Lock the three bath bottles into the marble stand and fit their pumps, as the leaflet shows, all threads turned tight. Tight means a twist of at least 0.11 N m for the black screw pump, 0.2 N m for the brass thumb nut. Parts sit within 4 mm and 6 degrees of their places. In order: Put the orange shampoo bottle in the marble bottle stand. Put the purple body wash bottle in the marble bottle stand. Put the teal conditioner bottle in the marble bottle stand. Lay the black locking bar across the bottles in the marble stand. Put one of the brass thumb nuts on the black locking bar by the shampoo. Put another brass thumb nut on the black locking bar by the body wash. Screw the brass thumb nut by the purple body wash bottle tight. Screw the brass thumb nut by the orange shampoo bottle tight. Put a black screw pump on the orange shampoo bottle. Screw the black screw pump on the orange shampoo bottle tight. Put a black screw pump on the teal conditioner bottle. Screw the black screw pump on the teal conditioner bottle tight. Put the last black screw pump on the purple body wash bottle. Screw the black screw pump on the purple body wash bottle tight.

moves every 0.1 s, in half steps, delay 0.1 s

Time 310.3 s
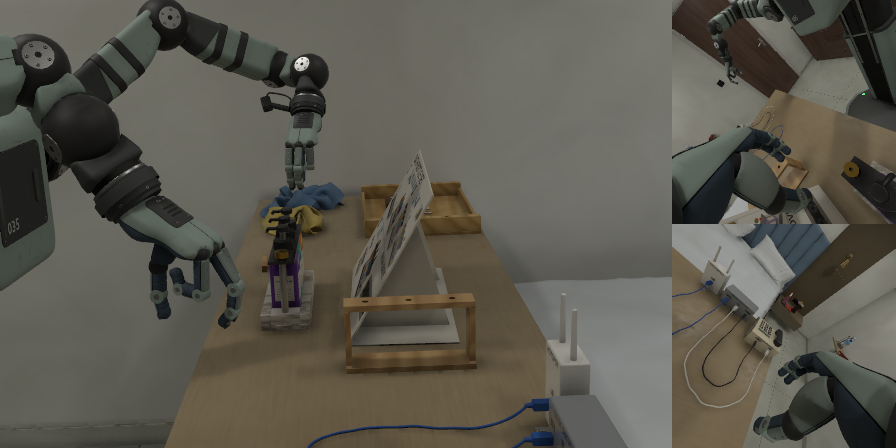C515 R462574454500600500596500471055t512506604i520573605m505573606r492534556e376521437 L481581632500600500511500599046t513490604i520431605m505431605r491466555e424512646

hold
L499500502500500500500
hold
hold
hold
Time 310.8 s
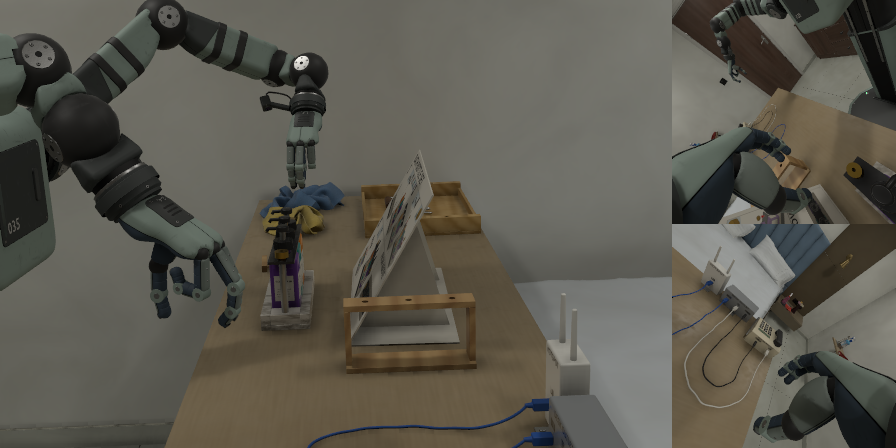C515 R462574454500600500596500471055t512506604i520573605m505573606r492534556e376521437 L482581632500600500511500599046t513490604i520431605m505431605r491466555e424512647

hold
hold
hold
hold
hold
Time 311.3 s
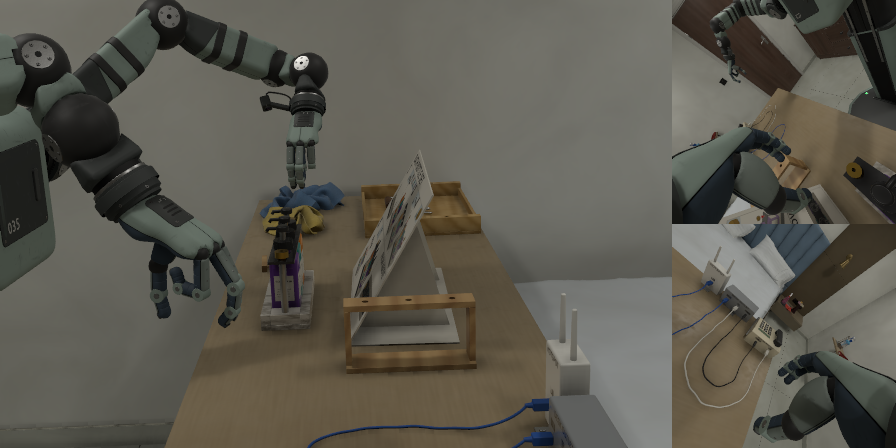C515 R462574454500600500596500471055t512506604i520573605m505573606r492534556e376521437 L482581632500600500511500599046t513490604i520431605m505431605r491466555e424512647

hold
hold
hold
hold
hold
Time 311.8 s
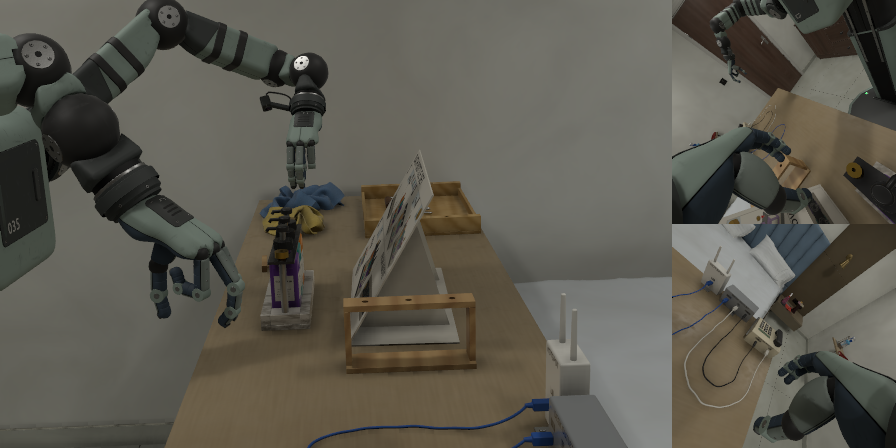C515 R462574454500600500596500471055t512506604i520573605m505573606r492534556e376521437 L482581632500600500511500599046t513490604i520431605m505431605r491466555e424512647

done
